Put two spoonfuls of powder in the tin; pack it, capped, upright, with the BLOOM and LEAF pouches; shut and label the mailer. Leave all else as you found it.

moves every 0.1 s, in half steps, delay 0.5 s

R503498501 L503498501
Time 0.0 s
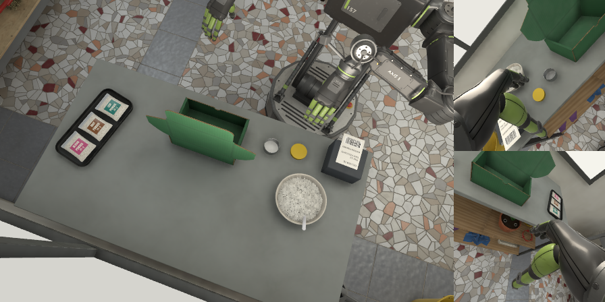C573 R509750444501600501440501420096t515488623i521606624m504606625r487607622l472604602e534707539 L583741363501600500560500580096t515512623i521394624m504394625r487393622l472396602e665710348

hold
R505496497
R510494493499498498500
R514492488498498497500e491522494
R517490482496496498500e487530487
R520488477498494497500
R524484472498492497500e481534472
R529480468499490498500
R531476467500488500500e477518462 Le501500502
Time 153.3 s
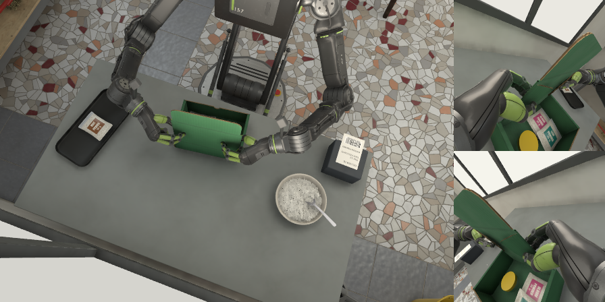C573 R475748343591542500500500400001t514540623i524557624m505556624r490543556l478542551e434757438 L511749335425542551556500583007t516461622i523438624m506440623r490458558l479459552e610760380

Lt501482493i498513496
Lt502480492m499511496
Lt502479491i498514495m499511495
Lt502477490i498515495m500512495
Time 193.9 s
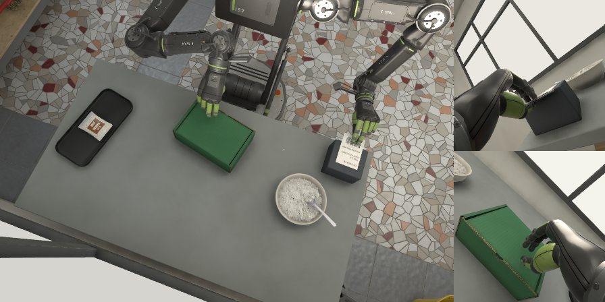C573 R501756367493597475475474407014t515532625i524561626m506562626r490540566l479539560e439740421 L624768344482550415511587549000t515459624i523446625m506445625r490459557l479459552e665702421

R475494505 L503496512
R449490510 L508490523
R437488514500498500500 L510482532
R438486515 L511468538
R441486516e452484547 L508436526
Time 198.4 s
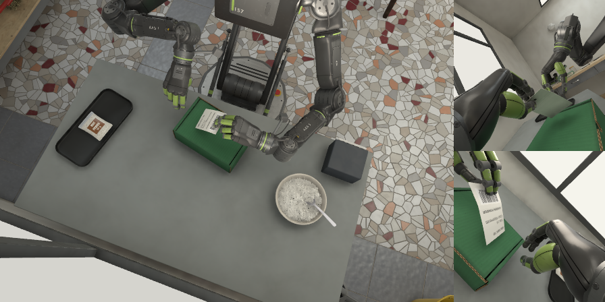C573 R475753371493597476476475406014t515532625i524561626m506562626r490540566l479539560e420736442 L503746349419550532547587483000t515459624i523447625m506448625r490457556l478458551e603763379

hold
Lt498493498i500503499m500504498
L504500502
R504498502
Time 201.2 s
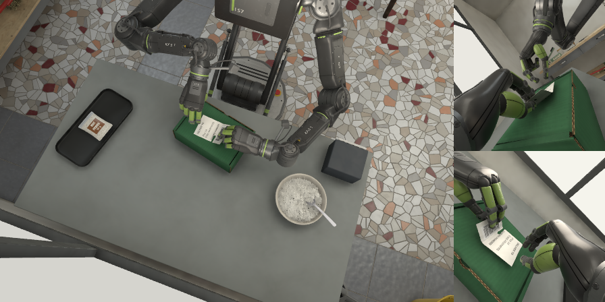C573 R488757359493597476476475406014t515532625i524562626m506562626r490540566l479539560e431739429 L508762345430567524563574478000t515459624i524447625m507448625r490457556l478458551e606761378

hold
hold
hold
L498498504
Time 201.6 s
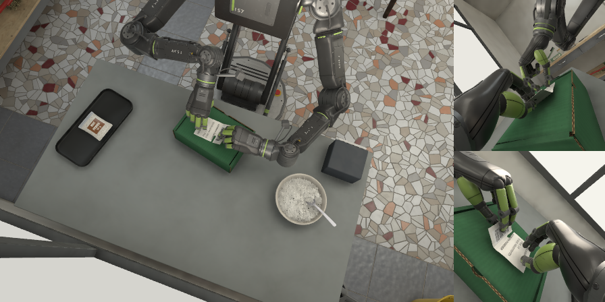C573 R492761356493597476476475406014t515532625i524562626m506562626r490540566l479539560e435741425 L508762345430567524563574478000t515459624i524447625m507448625r490457556l478458551e606761378

R499496503
hold
hold
hold
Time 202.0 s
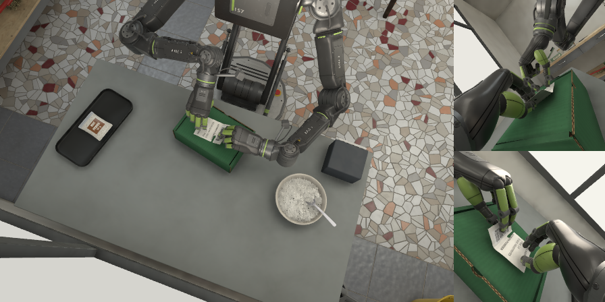C573 R492761356493597476476475406014t515532625i524562626m506562626r490540566l479539560e435740425 L508762345430567524563574478000t515459624i524447625m507448625r490457556l478458551e606761378

hold
hold
hold
hold
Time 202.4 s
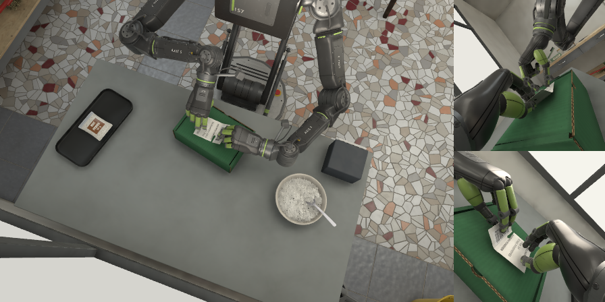C573 R492761356493597476476475406014t515532625i524562626m506562626r490540566l479539560e435740425 L508762345430567524563574478000t515459624i524447625m507448625r490457556l478458551e606761378

R498504501 L499498503495504503500
R497508499 L499498503490506507500
R497510499 L499498503490506507500
R497510499 L501498502493506504500
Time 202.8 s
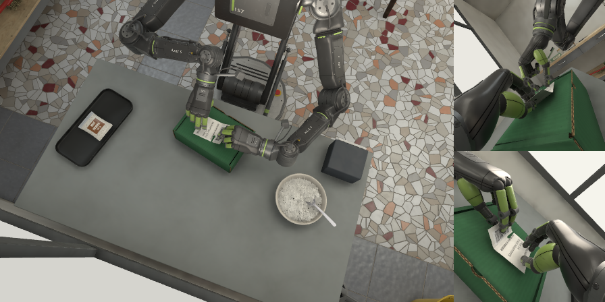C573 R492761356493597476476475406014t515532625i524562626m506562626r490540566l479539560e435740425 L508762345430567524563574478000t515459624i524447625m507448625r490457556l478458551e606761378

R497514499
R497516499 L500496500498502501500t500492497
Rt499500500
Rt499499500 L500498500
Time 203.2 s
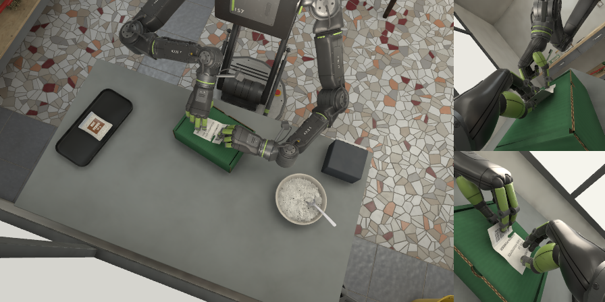C573 R492762356493597475476474406014t515532625i524562626m506562626r490540566l479539560e435741426 L508762345428566523560575473000t515459624i524448625m507448625r490457556l478458551e605761378

hold
hold
hold
hold
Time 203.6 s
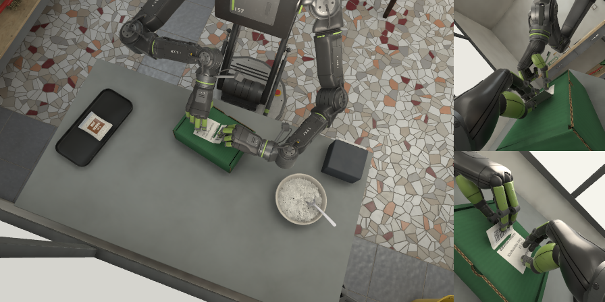C573 R492763356494597475476474406013t515533624i524562626m506562626r490540566l479539560e435742426 L508762345428565523558575470000t515460624i523448625m507448625r490457556l478458551e604761378

Rt499498501
hold
R496508498
R495498496
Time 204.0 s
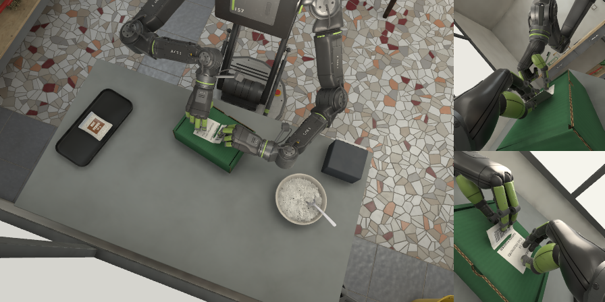C573 R492763356494597475476474406013t515533624i524562626m506562626r490540566l479539560e435742426 L508762345428565523558575470000t515460624i523448625m507448625r490457556l478458551e604761378

R502492489500500500500
R519490482
R531492482
R530500484t501501500
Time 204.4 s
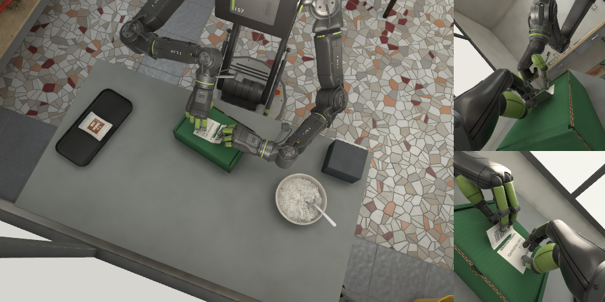C573 R492763356494597475476475406013t515533624i524562626m506562626r490540566l479539560e435742426 L508762345428565523558575470000t515460624i523448625m507448625r490457556l478458551e604761378

R519508489 Lt501491497m499505497
R508514497
R501514502
R498514501
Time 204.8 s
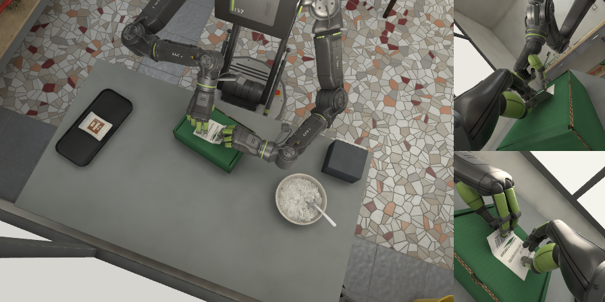C573 R494762353494597476476475406015t514531625i524562626m506562626r490540566l479539560e436741424 L508762345428565523558575470000t515460624i523448625m507448625r490457556l478458551e604761378

Rt501498500
hold
hold
Rt502498501
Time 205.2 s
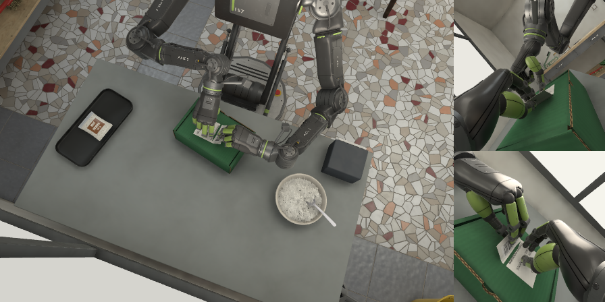C573 R498762351494597475476474406013t514533624i524562626m506562626r490540566l479539560e440742421 L508762345428565523558575470000t514459624i523448625m506448625r490457556l478458551e604761378

Rt502498501
hold
Rt502497502
hold
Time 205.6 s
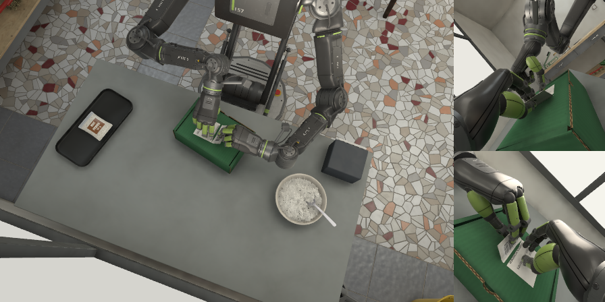C573 R498763351494597475476475406013t514533624i524562626m506562626r490540566l479539560e440742421 L508762345428565523558575470000t514459624i523448625m506448625r490457556l478458551e604761378

Rt503497502
Rt503496501 Lt502493498m500504498
L498498501t501497499i500501499m500502499
L497496502t500501500i500499500m500499500
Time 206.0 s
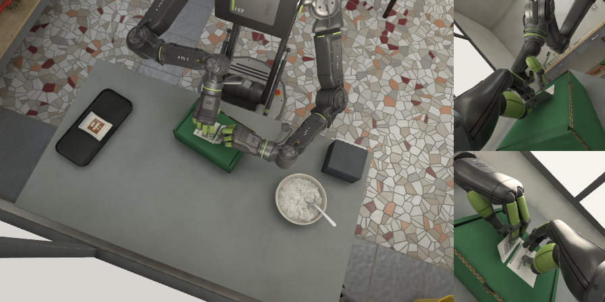C573 R498763351494597475476475406013t514533624i524562626m506562626r490540566l479539560e440742421 L508762345428565523558575470000t514459624i523448625m506448625r490457556l478458551e604761378

L498494504t500503500i500497500m500497500
Rt503496501 L497494502t500505500i500495500m500495500
L497494502t500510500i500490500m500490500r500500503l500502503
Rt504496501 L497494502t501511500i500491501m500491500r500501504l500501503
L501496502t501510500r500503504l501502506
